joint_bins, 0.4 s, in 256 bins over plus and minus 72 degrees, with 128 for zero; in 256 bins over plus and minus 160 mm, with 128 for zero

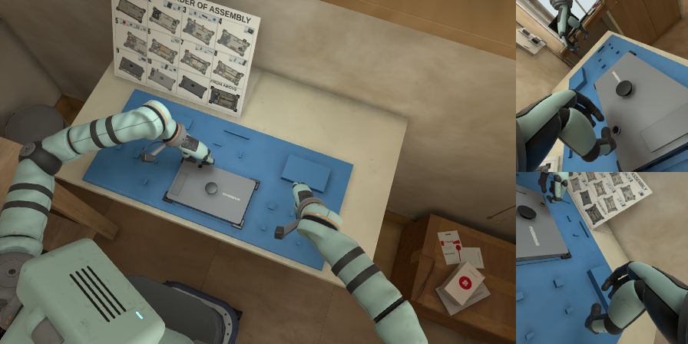R joints 101 90 -88 125 93 -56 56, 492 -228 96, 0 0 -100, 91 42 0, 14, tips 14 21 90, 14 58 92, 5 37 63. L joints 72 47 -47 97 113 -83 3, 520 58 50, 0 0 -100, -18 98 0, 5, tips 15 -27 90, 15 -52 91, 6 -37 62. Torso joints 194. Base. Camera 197 -206 996, 35 10 -93, 36 -93 3

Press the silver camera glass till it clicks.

128 128 128 128 128 128 128 45 128 128 128 128 128 128 128 128 128 129 150 131 150 122 133 162 81 127 135 128 127 122 128 128 128 128 128 128 128 128
